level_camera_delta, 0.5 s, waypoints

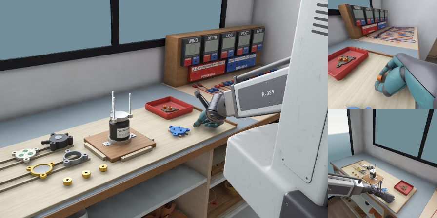R 157 549 1203, -50 76 42, 63 0 77, 6, tips 17 28 122, 16 62 122, 6 37 86, -8 31 78, -18 32 70. Base. Camera 572, 1 38 92, 100 -3 0

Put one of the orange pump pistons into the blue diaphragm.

R500502501500500500494t498506500i499500501m500500500r500500500l500500500 B500500500
